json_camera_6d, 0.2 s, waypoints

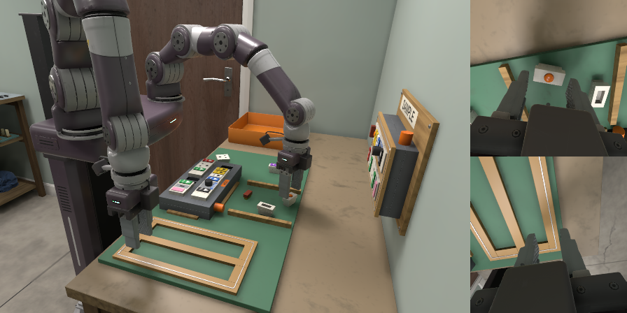R -195 160 616, -3 91 40, -33 37 -87, 33. L 155 92 854, -3 91 41, -65 30 -70, 55. Base. Camera 481, 3 -92 -40
{"right": {"position": [-0.195, 0.160, 0.616], "rotation": [0.945, 0.157, -0.288, -0.327, 0.374, -0.868], "gripper": 0.033}, "left": {"position": [0.155, 0.092, 0.854], "rotation": [0.760, 0.286, -0.584, -0.650, 0.295, -0.701], "gripper": 0.055}, "base": [0.000, 0.000, 0.000]}

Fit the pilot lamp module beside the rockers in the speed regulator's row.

{"right": {"position": [-0.196, 0.160, 0.616], "rotation": [0.945, 0.157, -0.288, -0.327, 0.374, -0.868], "gripper": 0.033}, "left": {"position": [0.155, 0.103, 0.860], "rotation": [0.760, 0.285, -0.585, -0.650, 0.295, -0.701], "gripper": 0.055}, "base": [0.000, 0.000, 0.000]}
